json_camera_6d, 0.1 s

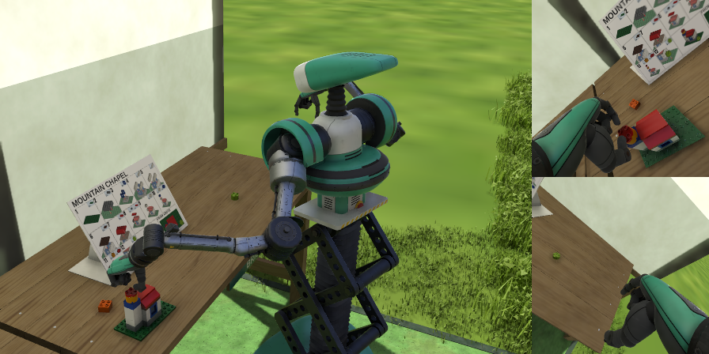R 175 -267 2209, -3 90 43, -93 -19 32, 49, tips 15 3 124, 15 91 125, 7 44 74, -10 40 66, -22 39 59. L -364 301 1389, -3 90 43, 89 22 -40, 11, tips 17 -29 106, 18 -65 107, 6 -43 67, -9 -40 59, -21 -39 53. Base. Camera 1798, 3 -90 -43
{"right": {"position": [0.175, -0.267, 2.209], "rotation": [-0.372, 0.389, -0.843, -0.928, -0.186, 0.323], "gripper": 0.049, "thumb": [0.015, 0.003, 0.124], "index": [0.015, 0.091, 0.125], "middle": [0.007, 0.044, 0.074], "ring": [-0.010, 0.040, 0.066], "little": [-0.022, 0.039, 0.059]}, "left": {"position": [-0.364, 0.301, 1.389], "rotation": [0.453, -0.373, 0.810, 0.891, 0.220, -0.397], "gripper": 0.011, "thumb": [0.017, -0.029, 0.106], "index": [0.018, -0.065, 0.107], "middle": [0.006, -0.043, 0.067], "ring": [-0.009, -0.040, 0.059], "little": [-0.021, -0.039, 0.053]}, "base": [0.000, 0.000, 0.000]}

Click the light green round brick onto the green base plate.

{"right": {"position": [0.175, -0.267, 2.210], "rotation": [-0.372, 0.389, -0.843, -0.928, -0.186, 0.323], "gripper": 0.049, "thumb": [0.015, 0.004, 0.125], "index": [0.015, 0.091, 0.125], "middle": [0.007, 0.044, 0.074], "ring": [-0.010, 0.040, 0.066], "little": [-0.021, 0.038, 0.059]}, "left": {"position": [-0.363, 0.256, 1.395], "rotation": [0.452, -0.373, 0.810, 0.891, 0.220, -0.397], "gripper": 0.011, "thumb": [0.017, -0.028, 0.106], "index": [0.018, -0.066, 0.107], "middle": [0.006, -0.043, 0.073], "ring": [-0.010, -0.041, 0.064], "little": [-0.021, -0.039, 0.058]}, "base": [0.000, 0.000, 0.000]}
